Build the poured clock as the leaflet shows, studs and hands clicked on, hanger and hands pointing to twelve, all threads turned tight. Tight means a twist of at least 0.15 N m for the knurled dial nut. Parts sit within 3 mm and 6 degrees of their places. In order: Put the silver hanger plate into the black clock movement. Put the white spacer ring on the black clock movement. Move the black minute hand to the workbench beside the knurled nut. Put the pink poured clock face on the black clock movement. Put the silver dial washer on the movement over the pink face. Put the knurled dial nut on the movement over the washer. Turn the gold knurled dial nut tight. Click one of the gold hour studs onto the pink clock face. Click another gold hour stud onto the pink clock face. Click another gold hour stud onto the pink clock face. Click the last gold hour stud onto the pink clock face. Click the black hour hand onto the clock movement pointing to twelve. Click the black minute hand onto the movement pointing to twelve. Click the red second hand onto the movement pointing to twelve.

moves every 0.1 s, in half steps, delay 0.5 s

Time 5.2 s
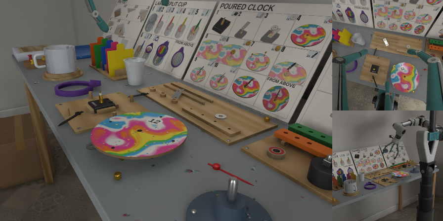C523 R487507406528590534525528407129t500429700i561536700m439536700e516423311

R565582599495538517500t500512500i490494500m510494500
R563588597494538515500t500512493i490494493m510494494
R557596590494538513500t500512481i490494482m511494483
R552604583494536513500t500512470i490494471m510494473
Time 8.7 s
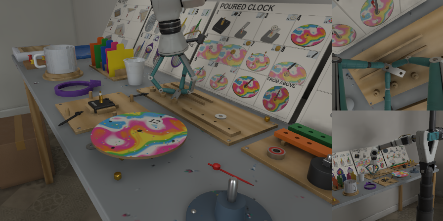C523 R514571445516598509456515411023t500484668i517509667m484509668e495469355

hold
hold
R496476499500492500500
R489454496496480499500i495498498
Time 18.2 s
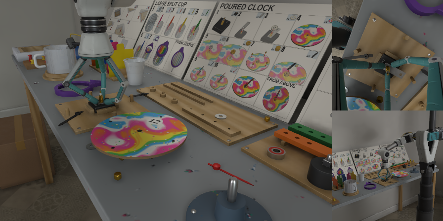C523 R460569417500600500585500553023t500485666i517508667m483510667e503464346

Ri501501501m502499501
Rm503499500
Rm502499500
hold
R496486499506502497500t500493501i504503501m497502500
R495462497513504492500t500492501i505504501
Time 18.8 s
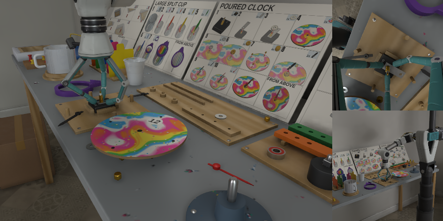C523 R460569417500600500585500553030t500482666i520510667m480511667e503464346

R501438494528510483500t500493501i503503500
R510418488542518475500t500499500i499499499
R531420481558524470500t500502500i497498499
R561436474566530469500
R588456469569534474500
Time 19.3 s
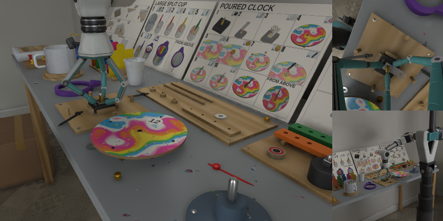C523 R460568417500600501585499553035t500477667i522512668m481511667e504463346

R610476468568538481500
R624488467559540490500
R633496468549542500500e538528360
R637498471538542510500e528518366
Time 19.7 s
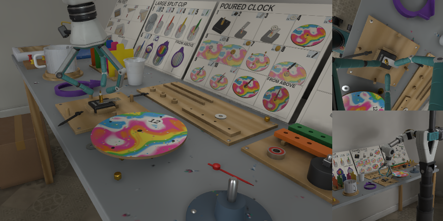C523 R464557416515596522588477543037t500475667i522512667m479512667e510453338

R639500473527542518500
R641498472518540525500
R644498474507540531500
R646496476496542537500
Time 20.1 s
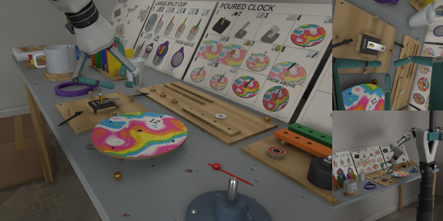C523 R482553413530582548590459514036t500476667i521512667m479512667e517455318

R649494479481542544500
R643500484467542548500
R632512490456538550500
R607532498448534551500
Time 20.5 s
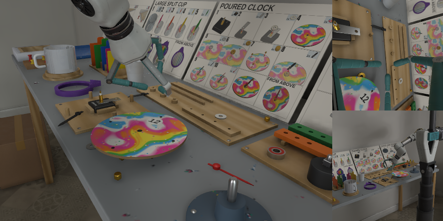C523 R504553409534578553594467488036t500476667i521512667m479512667e520456301

R574556506443530550500
R540568510450524543500
R516566510462518531500
R503552506
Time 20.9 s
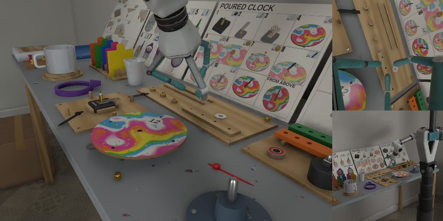C523 R526554404526589537594486469036t500476667i521512667m479512667e520451299

R498532500489506506500
R498514498
hold
hold
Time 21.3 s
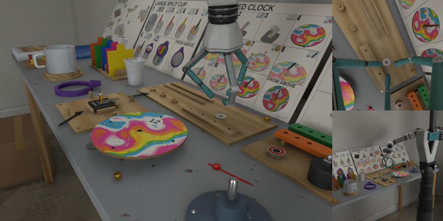C523 R537562402507599510590498457036t500476667i521512667m479512667e518456314

hold
R498504500
R498512502
R498518502
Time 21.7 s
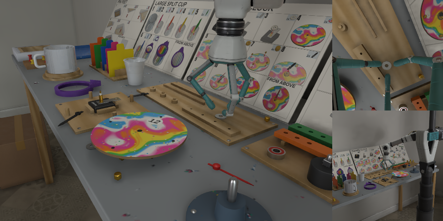C523 R538569402500600500588500453036t500476667i521512667m479512667e515462322

R498518502
R498516500
R498512500
R496508499
hold
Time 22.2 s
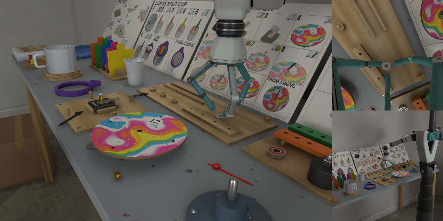C523 R538570402500600500588500453036t500476667i521512667m479512667e514463323

hold
Rt500499501
hold
hold
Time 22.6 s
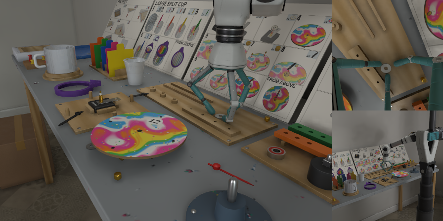C523 R538572402500600500588500453036t500476667i521512667m479512667e514465324

Rt500504501i496498500m504498500
hold
Rt500504501i496498500m504498500
R500500498t500504501i496498500m504497500
Rt500504501i496498501
Rt500500501i496498501m500500501
Rt500498500i499500500m499500500
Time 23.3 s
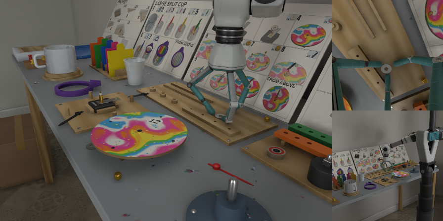C523 R537573402500600500588500453031t500479667i519511667m481511667e514465324

Rt500502499i498499498m503498498
Rt500505498i496498497m506497497
hold
hold
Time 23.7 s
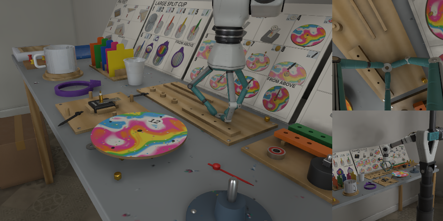C523 R537572402500600500588500453022t500483667i514508668m485509668e514465324

hold
R496478501
R492456499
R468430505
R439416510
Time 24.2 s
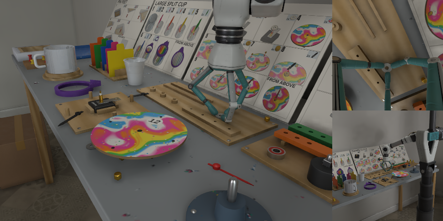C523 R538572402500600500588500453021t500484666i514508667m485509667e514465324

R404426518
R378444522
R362468525
R352482527
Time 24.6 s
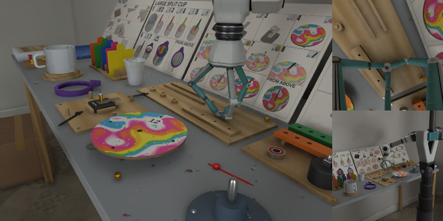C523 R537568402500600500588500453020t500484667i514508667m485509667e515462322

R350492527
R348496527
R350496527
R350496527e477494559
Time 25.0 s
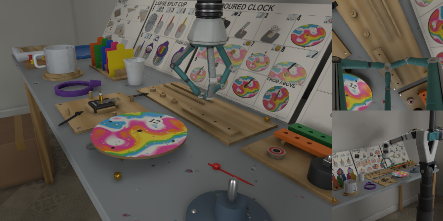C523 R521559406501600500588500453020t500484667i514508667m485509667e516455322

R350498527498500502500
R352498527
R358500526
R370500524
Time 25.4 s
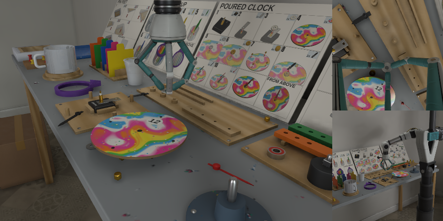C523 R498558410501600500588500453020t500484667i514508667m485509667e514454328

R394502520
R417504516
R447508509
R470512505
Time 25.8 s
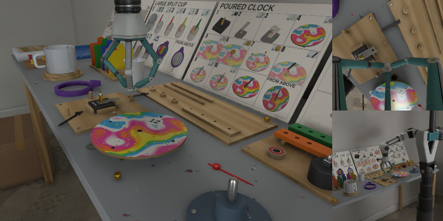C523 R476558414500600500588500453020t500484667i514508667m485509667e509453339

R488514500
R496514501i496498498m504496498
R498510500
hold
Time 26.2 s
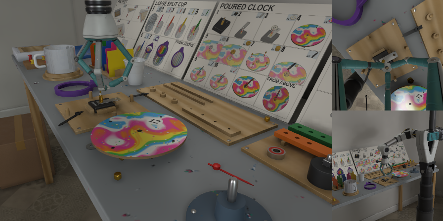C523 R463558417500600499588500453020t500484667i514508667m485509667e505454345

hold
hold
hold
R498500500502500498500
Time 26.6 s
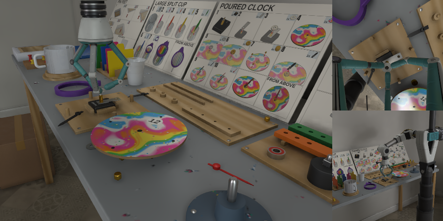C523 R461561417499600499588500453020t500484667i514508667m485509667e504456347

R498504498
R498506498
R498510498
R498512500
R498512500
R496512501
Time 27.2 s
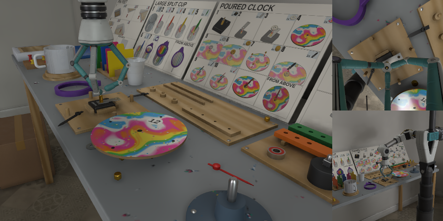C523 R461561417500600500588500453020t500484667i513508667m485509667e504456347

R496512501
R498514500
R498514500
R498514500
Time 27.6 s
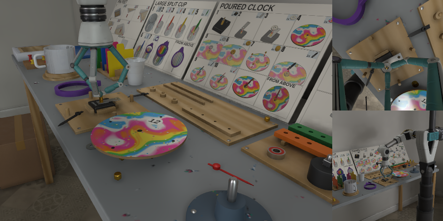C523 R461563417500600500588500453020t500484667i513508667m485509667e504457347

R498512500
R496512501
R496512501
R496510501
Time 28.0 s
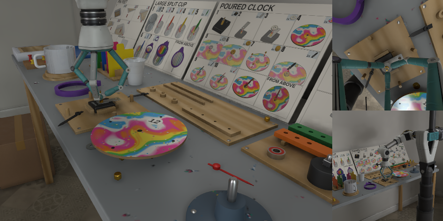C523 R461565417500600500588500453020t500484667i513508667m485509667e503459347

R498506500
hold
R498498500
hold
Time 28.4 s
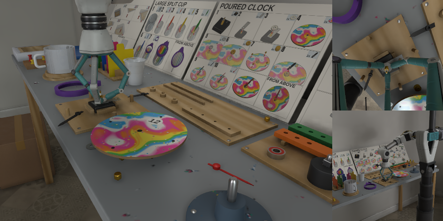C523 R461567417500600500588500453020t500484667i513508667m485509667e503460347

hold
hold
hold
hold
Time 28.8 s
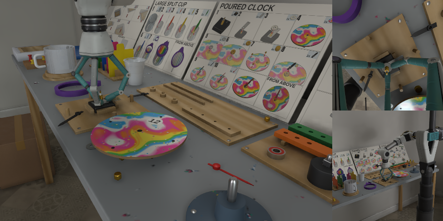C523 R461568417500600500588500453020t500484666i513508667m485509667e503460348

Rt500503499i497499499m503497499
Rt500501500i499500500m501499500
Rt500499500i501500500m499500500
Rt500498500i502501500m499501500
Rt500497500m498501500
Rt500497500i503502500m497502500
Ri503502500
Rt500498500
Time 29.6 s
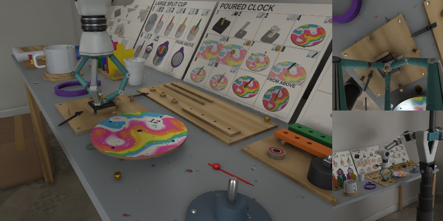C523 R461568417500600500588500453021t500484667i513508667m485509667e503460348

Ri502501500
Rt500499501
hold
hold
R498480498500516500500
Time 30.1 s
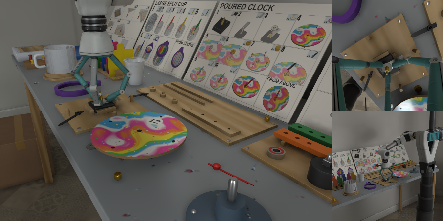C523 R461568417500600500588500453029t500480667i517510667m481511667e503460348

R496464499500536500500
R493452495502568500500
R488454492502594500500
R484462488500614500500
R479470485500622500500
R477476484500626500500
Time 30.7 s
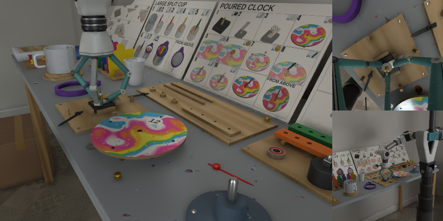C523 R461567417500600500587500450031t500479668i519511667m481511667e503459347

R473482482500626500500
R473488482500628500500e502498498
R470494481500628500500
R472498480500628500500
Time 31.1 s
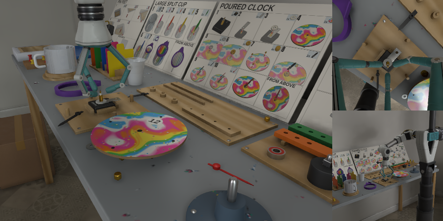C523 R460561416500600501554501416031t500479668i519511667m481511667e505457346

R470500481500626500500
R472504480500626500500
R472508480500626500500
R473514482500628500500
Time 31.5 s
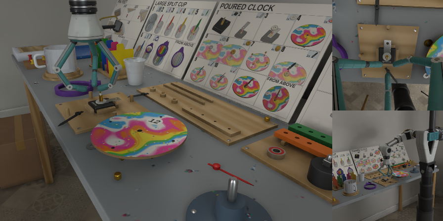C523 R456558413500600501491501400031t500479668i519511667m481511667e505456345

R475520484500628502500e497526496
R480528487500628502500
R484534490500622500500
R488540492500600500500
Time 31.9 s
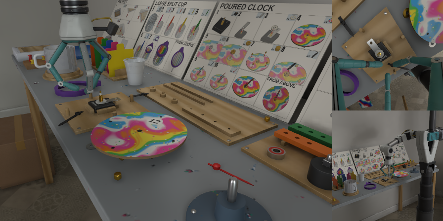C523 R452558410501600501431501428031t500479668i519511667m481511667e505458345

R491542497500570500500
R494532499500540500500
R496520501
hold
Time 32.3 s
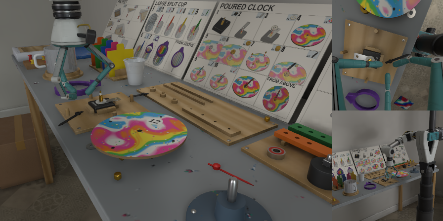C523 R449562408500600500401500486031t500479668i519511667m481511667e504463345

hold
hold
hold
R498504498t500505500i496498500m504498500
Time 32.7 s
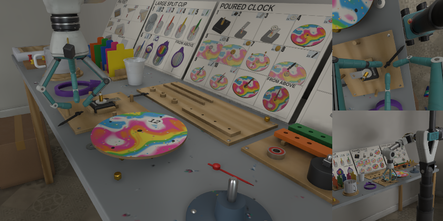C523 R448568407500600500403500524031t500479668i519511667m481511667e503468344

R498510498
R498514498t500505500i496498501m504498500
R498516500t500501500i500499500m501499500
R498514500t500504498i496497498m504497498
R498512500t500501500i499499500m501499500
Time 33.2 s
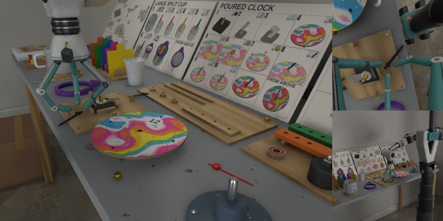C523 R448569407500600500403500526028t500480668i518511667m482510667e503468344

Rt500503499i497498499m503498499
Rt500499501i500500501m500500501
hold
Rm499501501
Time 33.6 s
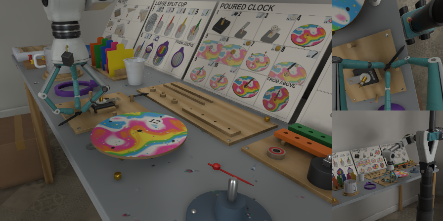C523 R448571407500600500403500526019t500485667i514508667m486508667e503469344

hold
hold
Rt500505500i496498500m504498500
hold
Rt500505500i496498500m504497500
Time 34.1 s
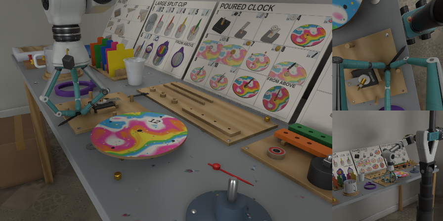C523 R448572407500600500403500526016t500486667i513507667m487507667e503470344

Rt500505500i500500501m500499500
Rt500501500i499500500m501500500
Rt500502498i495497497m505497497
Rt500503497
Ri494497497m506497497
Rt500504498i493497496m507497496
